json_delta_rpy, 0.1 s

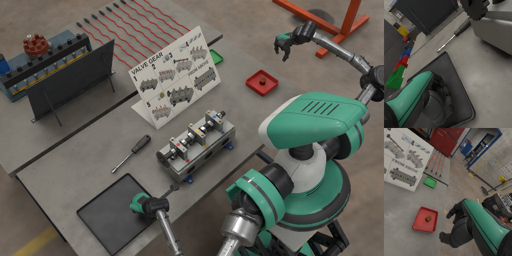R 472 -399 250, 0 0 -100, 97 -25 0, 23, tips 15 21 125, 15 73 125, 6 44 74, -10 40 66, -21 39 59. L 380 421 1, 0 -1 -100, -99 -12 0, 0, tips 18 -35 106, 19 -56 108, 7 -45 64, -10 -42 57, -21 -41 52. Base. Camera -263 698 1404, 47 -38 -80, -65 -76 -2

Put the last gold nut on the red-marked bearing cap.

{"left": {"position": {"x": -0.5, "y": 0.2, "z": 3.0}, "ring": {"ring_x": 0.2, "ring_y": -1.0, "ring_z": -1.0}, "little": {"little_x": -0.4, "little_y": -1.0, "little_z": -0.9}}}
